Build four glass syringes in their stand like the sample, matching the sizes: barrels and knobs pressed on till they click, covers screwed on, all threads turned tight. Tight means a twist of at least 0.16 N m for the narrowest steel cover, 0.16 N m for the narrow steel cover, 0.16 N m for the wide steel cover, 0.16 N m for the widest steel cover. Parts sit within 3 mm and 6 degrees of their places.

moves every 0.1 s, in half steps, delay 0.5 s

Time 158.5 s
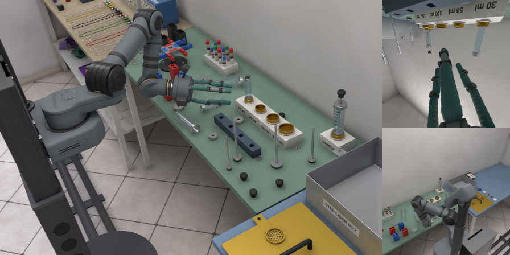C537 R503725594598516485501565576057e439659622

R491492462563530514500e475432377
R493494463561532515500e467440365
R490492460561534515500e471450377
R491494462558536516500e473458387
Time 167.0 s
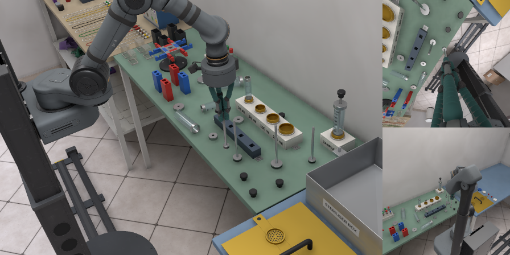C537 R497707536500600500522500403006e449600533

R526468603502472494500
R528468603502472494500
R531468602502472494500
R534470599500474494500
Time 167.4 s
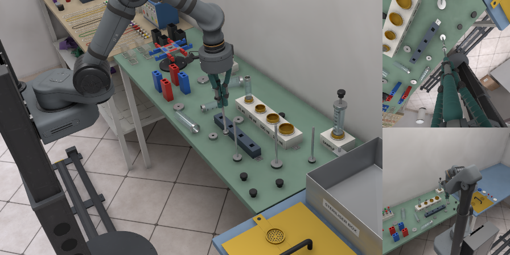C537 R498703553503600501537500407006e446598542

R539472599500474494500
R541474600500472494500
R543476598501472492500
R545480595501474492500
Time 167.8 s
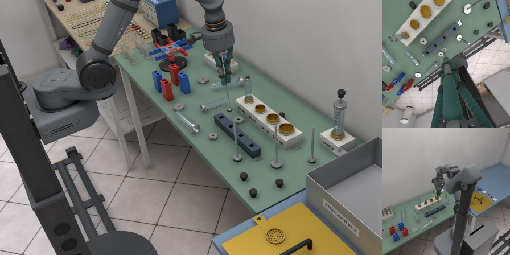C537 R502696575506600503555499417006e447598554

R544488584500478494500
R541500572500480494500
R530518548500486494500
R518530524500492496500
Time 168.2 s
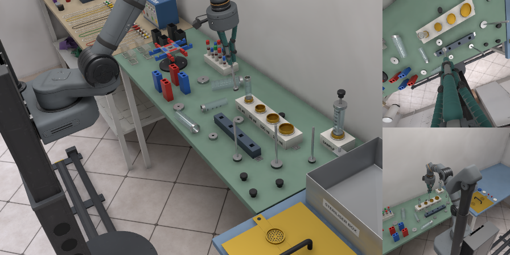C537 R509690597509600504571497430006e452603568

R510520508501496496500
hold
R500500500
hold
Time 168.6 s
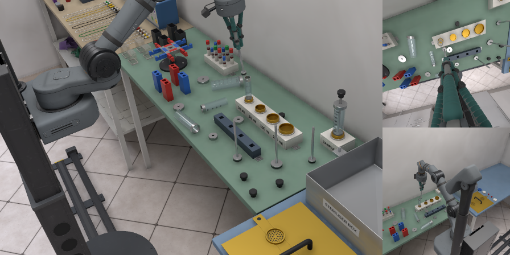C537 R517687616511599506582494443006e458613582

hold
R500508500
R500514500498500499500
R498512499
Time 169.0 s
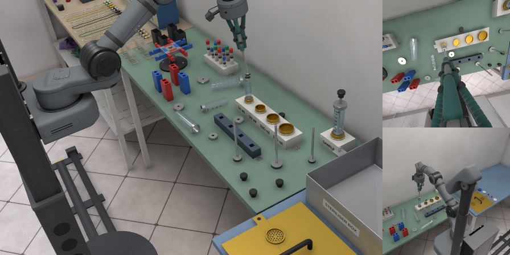C537 R520692620513599507584492447006e459616584

R498506499
R497504497
R495504496
R493506497
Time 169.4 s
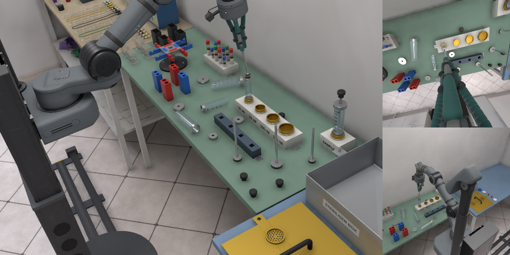C537 R520693620514599507584492447006e459617585

R494506498
R500512500499500504500
R506516502498500506500
hold
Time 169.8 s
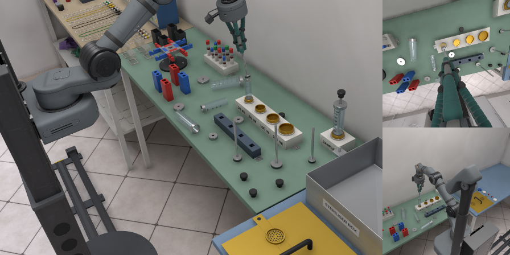C537 R519694619514599506584491447006e459616584

hold
hold
R509518504494500509500
R517526507492500514500
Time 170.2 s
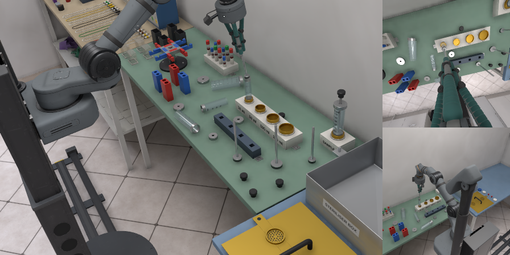C537 R519695619514599506584492447006e460617584

R512540507
R507550505496500505500
R504556501497500503500
R506566500499500504500
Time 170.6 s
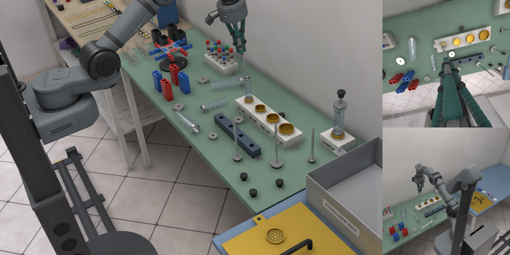C537 R519695619513599506584492447006e460617585

R507574503498500506500
R507574503498500506500
R507572503496500505500
R507568503
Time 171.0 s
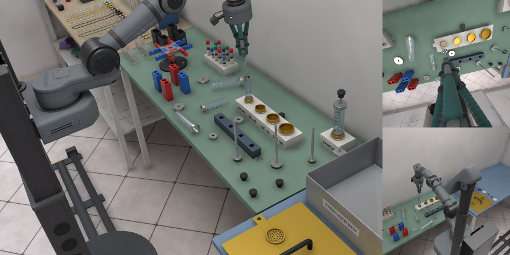C537 R521700621507600502585495447006e465628590

R506562502
R504552500499500502500
R504536500
hold
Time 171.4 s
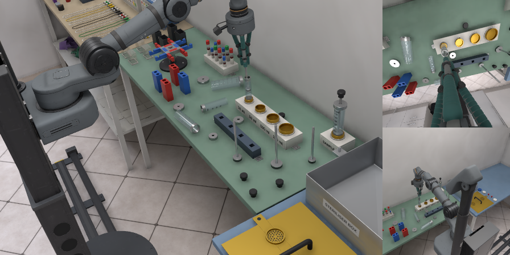C537 R522711621504600502585497447006e467636592

hold
hold
R502514501
R502504501500500500500
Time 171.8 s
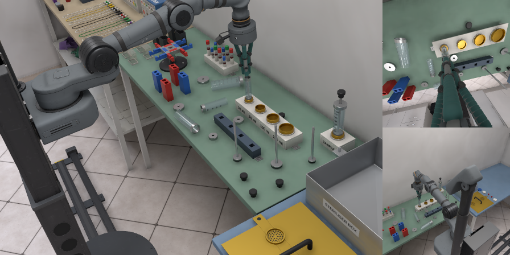C537 R523721621503600501585498447006e469644594

R502502501
hold
hold
R500502500500500500520
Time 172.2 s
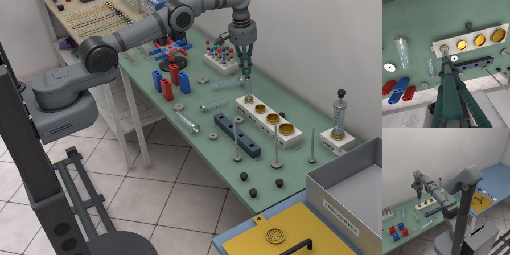C537 R523721621503600501585498447006e469645594

hold
hold
hold
hold
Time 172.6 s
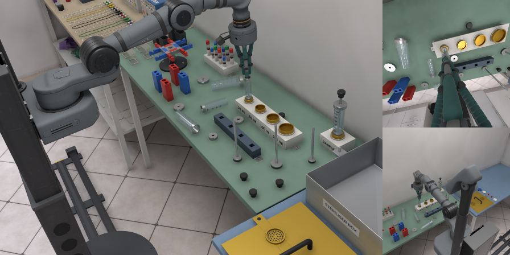C537 R523721621503600501585498447006e469643594

hold
hold
hold
R500468500501500498530
